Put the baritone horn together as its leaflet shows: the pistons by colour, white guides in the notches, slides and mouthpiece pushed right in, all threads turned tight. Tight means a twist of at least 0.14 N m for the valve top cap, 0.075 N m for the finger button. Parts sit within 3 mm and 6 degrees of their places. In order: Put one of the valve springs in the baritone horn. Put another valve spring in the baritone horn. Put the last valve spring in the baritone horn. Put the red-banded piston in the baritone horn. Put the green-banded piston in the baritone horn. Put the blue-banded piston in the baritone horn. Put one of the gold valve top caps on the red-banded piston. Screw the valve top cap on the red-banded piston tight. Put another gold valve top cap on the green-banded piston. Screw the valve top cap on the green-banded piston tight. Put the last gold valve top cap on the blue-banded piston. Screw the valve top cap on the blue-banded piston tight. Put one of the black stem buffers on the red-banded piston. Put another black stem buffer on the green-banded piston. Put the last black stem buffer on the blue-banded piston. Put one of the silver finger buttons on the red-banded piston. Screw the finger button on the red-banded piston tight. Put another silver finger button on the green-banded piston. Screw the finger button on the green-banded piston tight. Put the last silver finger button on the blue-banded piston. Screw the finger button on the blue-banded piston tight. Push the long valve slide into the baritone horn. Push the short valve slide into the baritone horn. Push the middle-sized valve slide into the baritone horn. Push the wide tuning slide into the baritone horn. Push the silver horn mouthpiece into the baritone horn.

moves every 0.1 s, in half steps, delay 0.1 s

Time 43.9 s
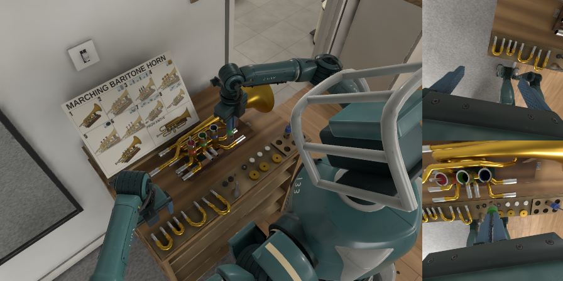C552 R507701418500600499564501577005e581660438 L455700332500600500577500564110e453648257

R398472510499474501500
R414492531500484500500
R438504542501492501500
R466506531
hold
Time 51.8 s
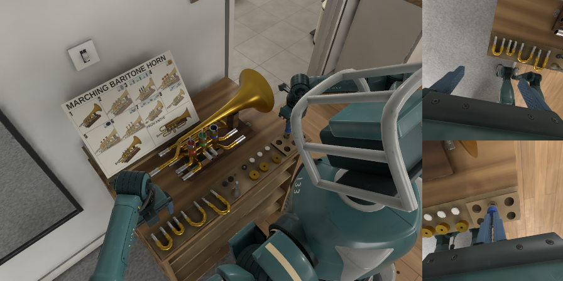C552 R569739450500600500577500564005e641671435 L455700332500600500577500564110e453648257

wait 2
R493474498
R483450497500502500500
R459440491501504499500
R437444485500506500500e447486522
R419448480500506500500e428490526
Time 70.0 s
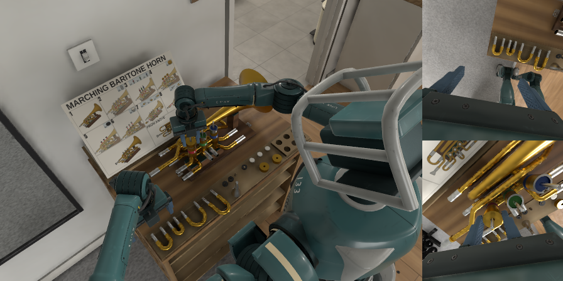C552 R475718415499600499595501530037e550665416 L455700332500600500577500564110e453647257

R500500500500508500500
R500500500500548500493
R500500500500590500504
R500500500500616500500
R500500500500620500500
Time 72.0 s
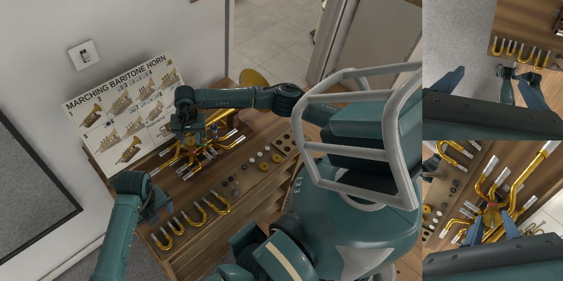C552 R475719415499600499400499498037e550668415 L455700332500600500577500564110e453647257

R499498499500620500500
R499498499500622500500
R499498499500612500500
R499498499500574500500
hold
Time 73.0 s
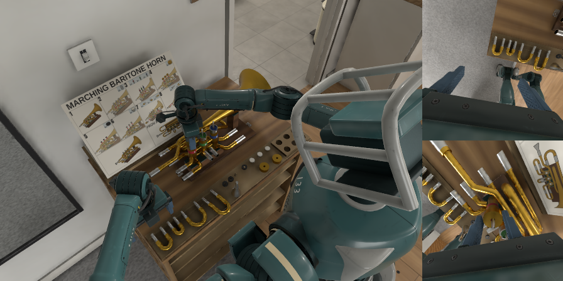C552 R474718415499600499470501595044e550671415 L455700332500600500577500564110e453647257

hold
hold
hold
hold
hold
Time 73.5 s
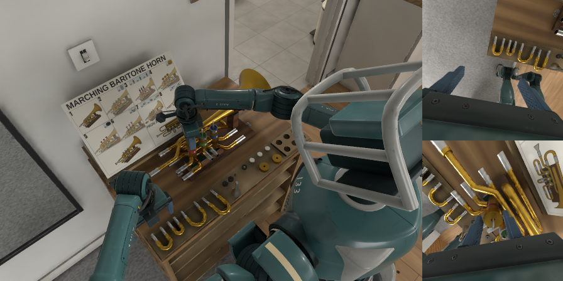C552 R475718415499600498470501595041e550671415 L455700332500600500577500564110e453647257

R500500500500474500500
R500500500500428500500
R499500501501394501500
R499500501501382501500
R500500500500382500500
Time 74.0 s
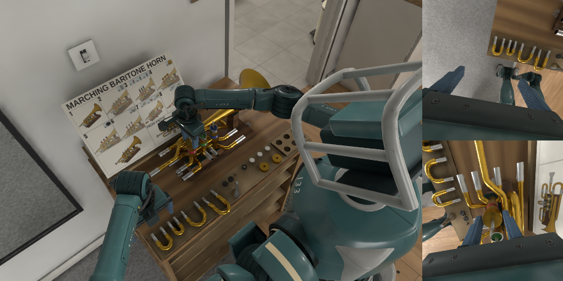C552 R474718415499600499425500567041e550670415 L455700332500600500577500564110e453647257

R501500499501380499500
R500500500500380500500
R500500500500380500500
R500500500500380500500
R500500500501380501500
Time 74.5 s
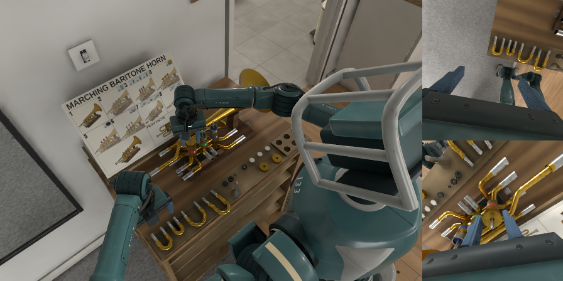C552 R474718415499600499406499466041e550668415 L455700332500600500577500564110e453647257

R500500500500380500500
R500500500500380500500
R500500500500380500500
R500500500500380500500
R500498500500380500500
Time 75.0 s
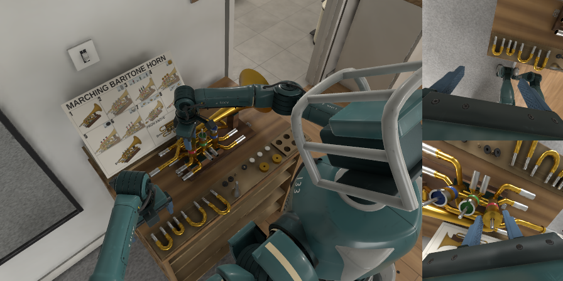C552 R474718415499600499484499401041e550666416 L455700332500600500577500564110e453647257

R500500500500380500500
R500500500500382500500
R500500500500380500500
R500500500500380500500
R500500500500382500500
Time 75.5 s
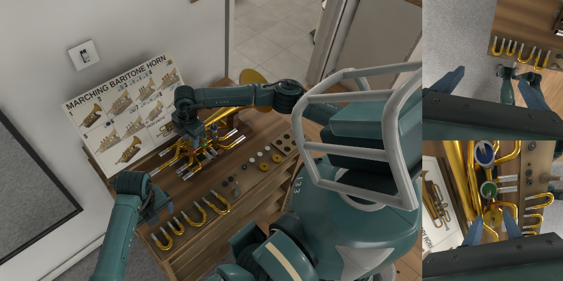C552 R474718415499600499580500439041e550665416 L455700332500600500577500564110e453647257

R500500500500382500500
R500500500500380500500
R500500500500406500491e496506498
R500500500500450500500
hold
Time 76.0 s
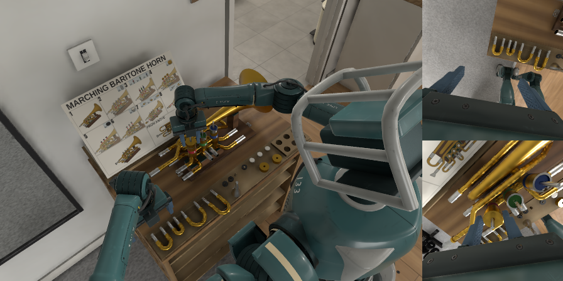C552 R475718415499600499596501529037e550664416 L455700332500600500577500564110e453647257

hold
R500500500500526500500
R500500500500572500493
R500500500500606500504
R500500500500618500500
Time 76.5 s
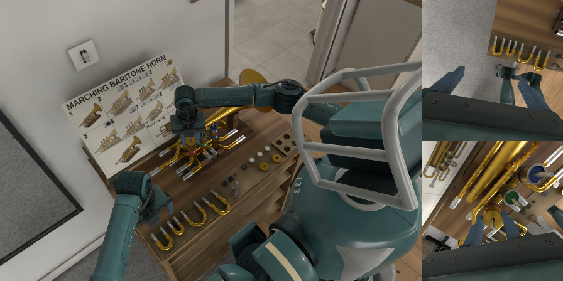C552 R475718415499600499600501509037e550665416 L455700332500600500577500564110e453647257

R500500500500620500500
R500500500500620500500
R500500500499620501500
R500500500500620500500
R500500500500620500500
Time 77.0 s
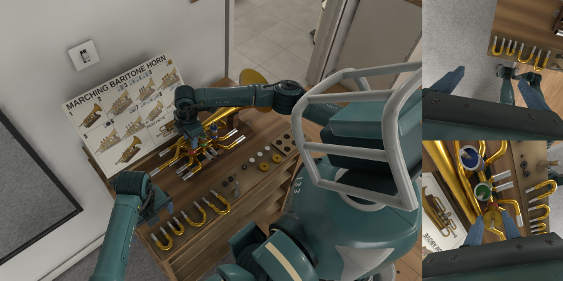C552 R475718415499600499547500412037e550666416 L455700332500600500577500564110e453647257

R500500500500620500500
R499500499500620500500
R499500499500622500500
R499500499500620500500
R499500499500618500500
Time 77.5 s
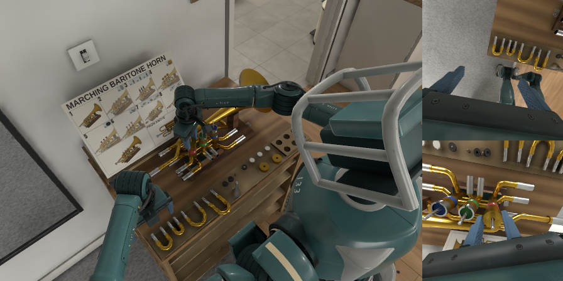C552 R475718415499600499444499417037e550666416 L455700332500600500577500564110e453647257

R499500499500618500500
R499500499500620500500e500510497
R499500499500620500500
R499498499500620500500
R499498499500618500500
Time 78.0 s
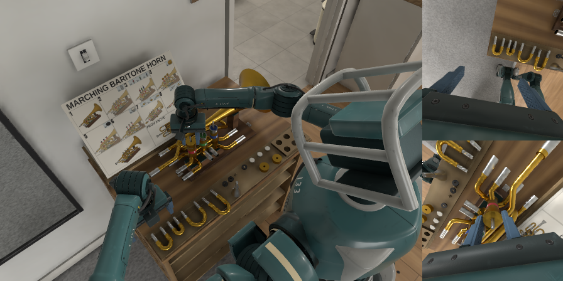C552 R475718415499600499400499509037e550668415 L455700332500600500577500564110e453647257

R499498499500618500500
R499498499500620500500
R499498499500622500500
R499498499500596500500
R499498499500550500500
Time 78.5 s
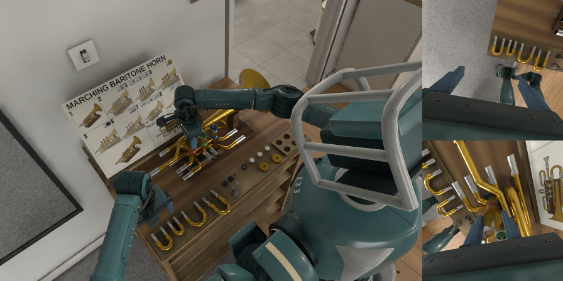C552 R475719415499600499459501591037e550669415 L455700332500600500577500564110e453647257

hold
hold
hold
R499498499499498501510
R499498499499498501504
hold
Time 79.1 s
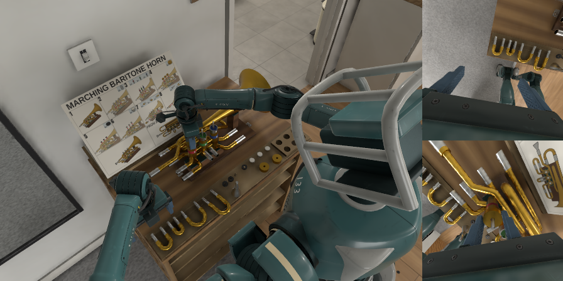C552 R475719415499600499471501596037e550670415 L455700332500600500577500564110e453647257

hold
R500500500500474500500
R500500500500430500500
R500500500501394501500
R501502501501382501500
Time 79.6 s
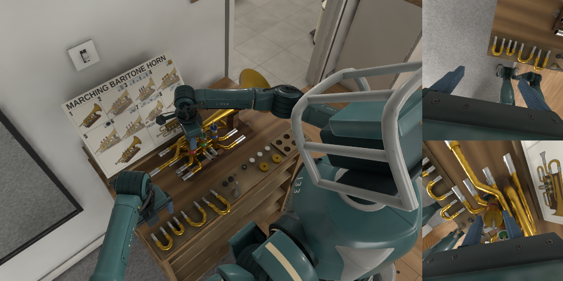C552 R474718415499600498450501587041e550669415 L455700332500600500577500564110e453647257

R500500503500382500500
R500500500501380499500
R499500499500380500500
R500500500500380500500e499502499
R500500500500380500500
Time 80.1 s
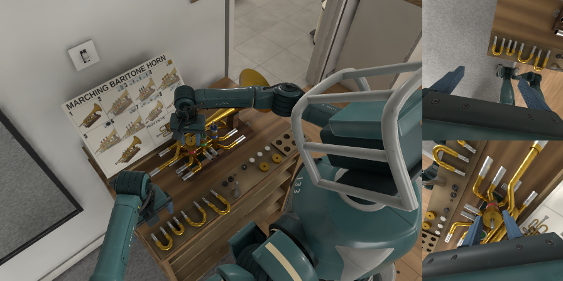C552 R474718415499600499400499498041e550667415 L455700332500600500577500564110e453647257

R500500500500380500500
R500500500501380501500
R500500500500380500500
R500500500500380500500
R500500500500380500500
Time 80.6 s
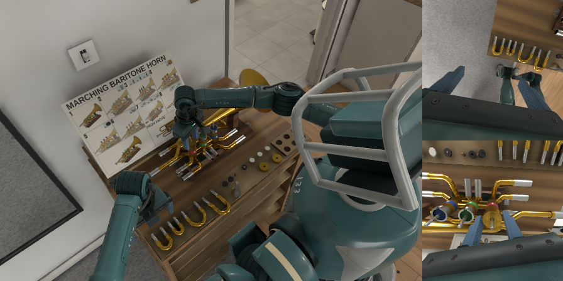C552 R474718415499600499444499417041e550667416 L455700332500600500577500564110e453647257

R500500500500380500500
R500500500500380500500
R500500500500380500500
R500500500500380500500
R500500500500380500500
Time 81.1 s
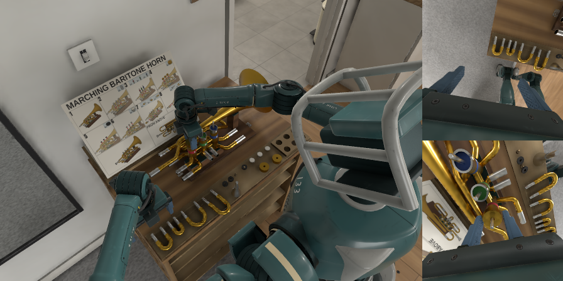C552 R474718415499600499556500417041e550665416 L455700332500600500577500564110e453647257

R500500500500380500500
R501500501500382500500
R501500501500382500500
R500500500500406500491
R499500499500450500500
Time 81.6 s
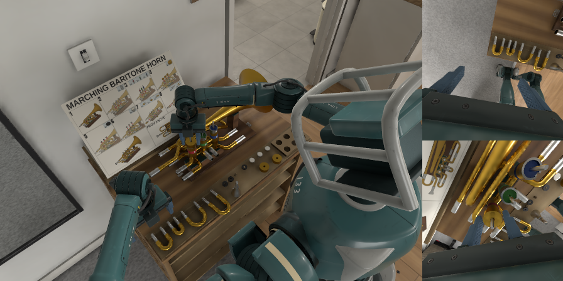C552 R475718415499600499600501497041e550664416 L455700332500600500577500564110e453647257

hold
hold
R500500500500526500500
R500500500500570500494
R500500500500604500500
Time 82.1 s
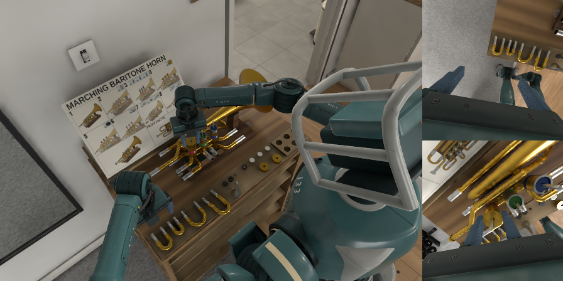C552 R475718415499600499597501524037e550664416 L455700332500600500577500564110e453647257

R500498500500616500500e497512497
R500498500500618500500
R500498500499618501500
R500498500499620501500
R500498500500618500500
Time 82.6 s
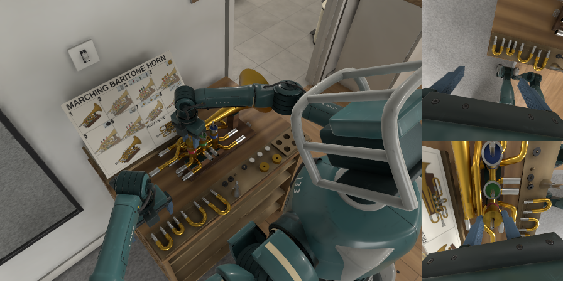C552 R475718415499600499573500431037e550666416 L455700332500600500577500564110e453647257

R500498500500618500500
R500498500500618500500
R500498500500618500500
R500498500500620500500
R499498499500618500500
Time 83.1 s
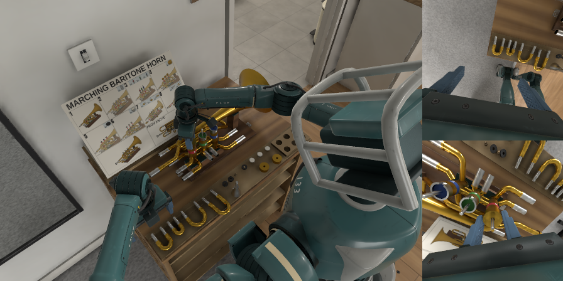C552 R475719415499600499475499403037e550667416 L455700332500600500577500564110e453647257

R499498499500616500500
R499498499499618501500
R499498499499618501500
R499498499500618500500
R499498499500620500500
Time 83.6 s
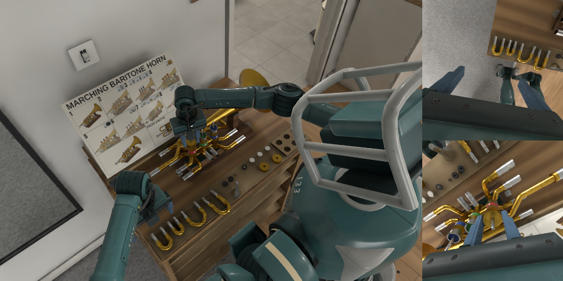C552 R475719415499600499404499473037e550668415 L455700332500600500577500564110e453647257

R499498499499618501500
R499498499499618501500
R499498499500618500500
R499498499500618500500
R499498499500594500500
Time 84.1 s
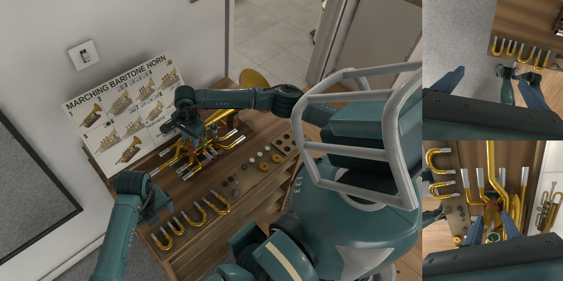C552 R475719415499600499429500570037e550669415 L455700332500600500577500564110e453647257

R500498500499550499500
hold
hold
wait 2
R503498500
hold
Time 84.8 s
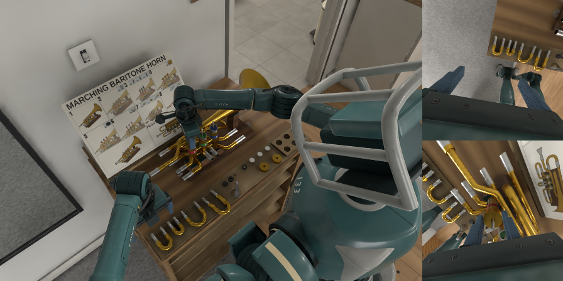C552 R474718415499600499465501594036e549669415 L455700332500600500577500564110e453647257

hold
R503498500500502500510
R503498500500502500505
hold
hold
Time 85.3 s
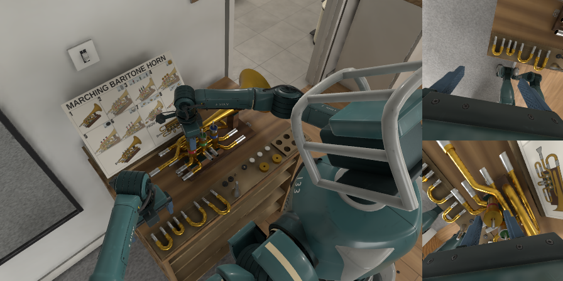C552 R475718415499600499465501594046e550670415 L455700332500600500577500564110e453647257

R500502500500492500500
R500502500500456500500
R500500500500416500500
R500500500500396500500
R500500500500390500500
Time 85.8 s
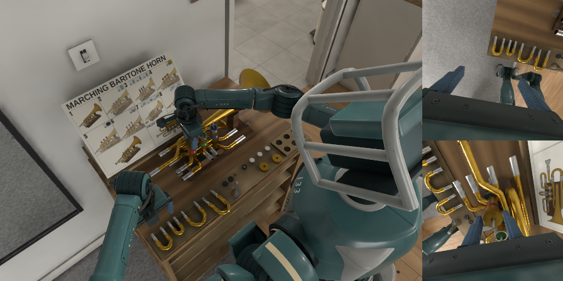C552 R475718415499600499447500585041e550669415 L455700332500600500577500564110e453647257

R500500500500390500500
R500498500500390500500
R500500500501390501500
R500500500500390500500
R500500500500390500500
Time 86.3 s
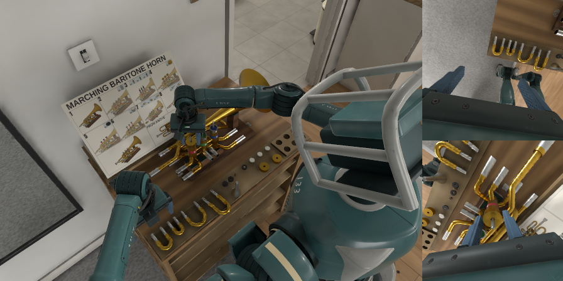C552 R475718415499600499400499494041e550667416 L455700332500600500577500564110e453647257

R500500500500398500491e500502500
R500500500500436500500
R500500500500474500500
hold
R500500500500504500500
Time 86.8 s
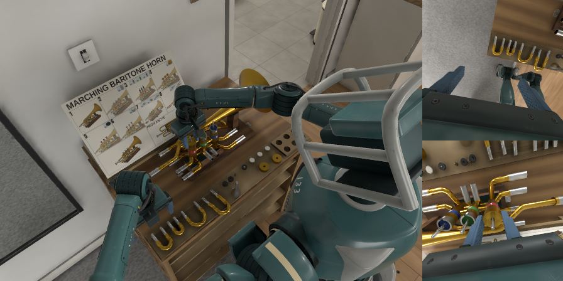C552 R475718415499600499426499432037e550667416 L455700332500600500577500564110e453647257

R500500500500530500493
R500500500500560500504
R500500500500580500500
R500500500500582500500
R500500500500554500500
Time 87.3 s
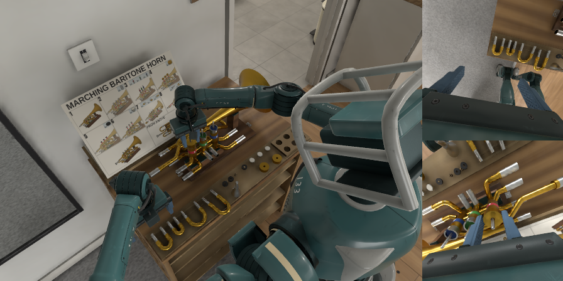C552 R475718415499600499408499461037e550668416 L455700332500600500577500564110e453647257

hold
hold
R500500500500504500500
hold
hold
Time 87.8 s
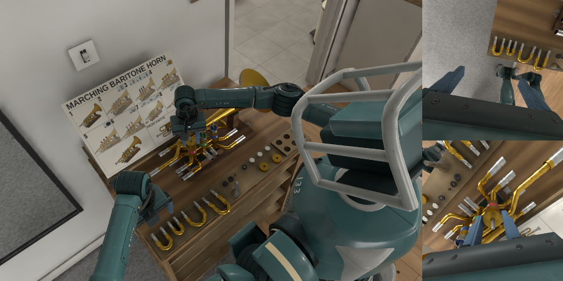C552 R475718415499600499401499483037e550668416 L455700332500600500577500564110e453647257

R500500500500502500510
R500500500500502500505
hold
hold
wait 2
R500496500
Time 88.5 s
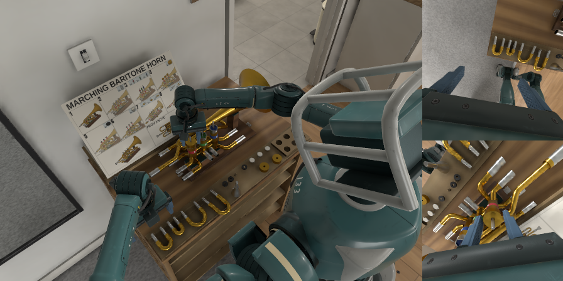C552 R475718415499600499401499484042e550668416 L455700332500600500577500564110e453647257

R500472500
R503446500500496500500
R518442499500474500500
R540458499500450500512
R561492501499426499500
